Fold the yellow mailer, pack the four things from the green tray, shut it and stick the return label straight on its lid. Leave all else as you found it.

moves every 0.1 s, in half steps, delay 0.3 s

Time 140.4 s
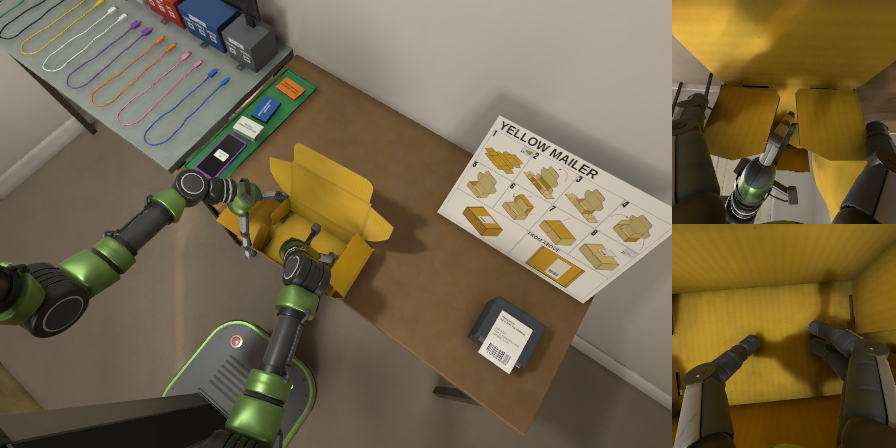C568 R485731327530589534584493446054t500464645i512535646m488535646e460658218 L456727343559569458559498581126t500596632i512415641m488400631e372658283

L515490492475494487500
Rm500505501 L514490494475494487500m500499500
L512492493
Lm500499499
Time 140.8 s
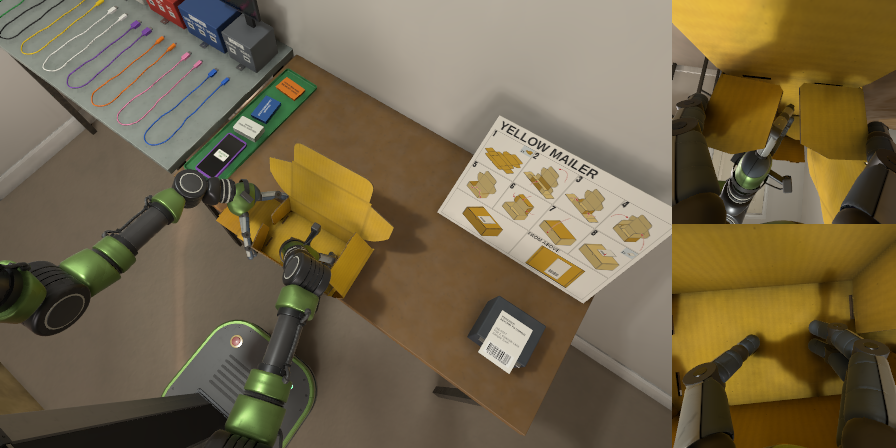C568 R485731327530589534584493446054t500464645i512535646m488535646e460658218 L458725342566559454555504583126t500596632i512414641m488399631e372658284

Lm500498498
hold
Rt500486501m500506501 Li500502501
hold
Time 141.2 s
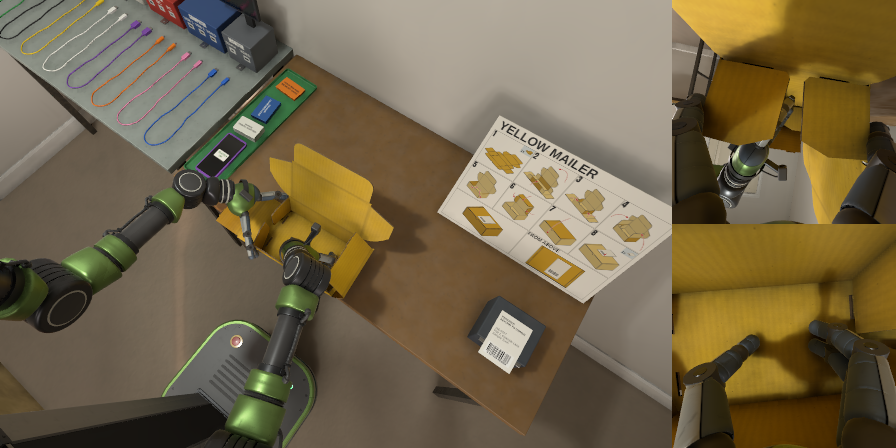C568 R485731327530589534584493446054t500464645i512535646m488535646e460658218 L459724341569553451553508584126t500596631i512414641m488397629e373658285

R501518496
R501508496
R501494496m500506501
R499478498t500486501
R495462496497498497500t500490501m500499500
R471444492495484495500t500502500m500496499 Li500501500
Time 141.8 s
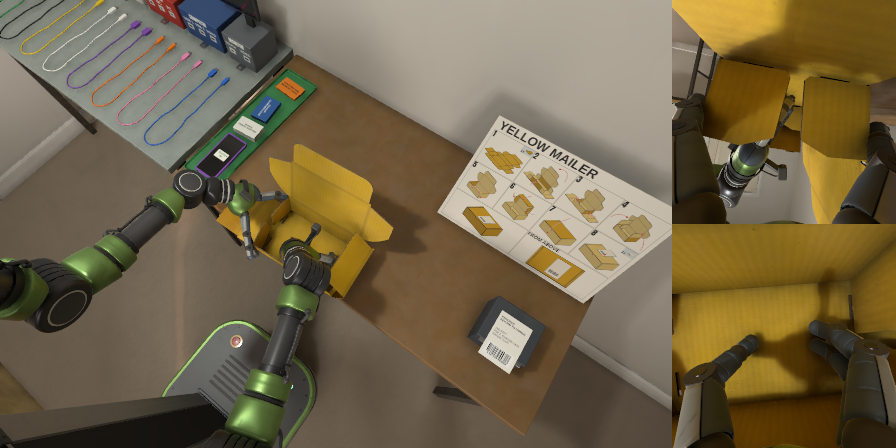C568 R485731327530589534584493446058t500462646i512535646m488538647e460658218 L459724341569553451553508584126t500596631i512414641m488397628e373658285

R446432485492470492500t500511499
R440418485491462493500t500512499
R451404490495464496500 Li500500501
R478390496499470504500m500499500
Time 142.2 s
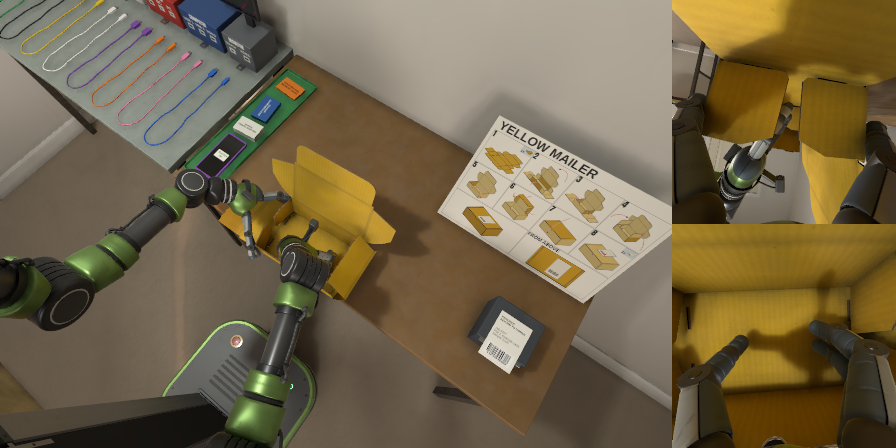C568 R481724326529590533587489452064t500455646i512535646m488537647e460659216 L460724341569553450554509584126t500595633i512415641m488397628e373658285

R505384495504478509500 Li500500501
R538388490508484517500 Li500501500
R566398481511488520500 Li500500499
R590418467515492521500 Li500498498
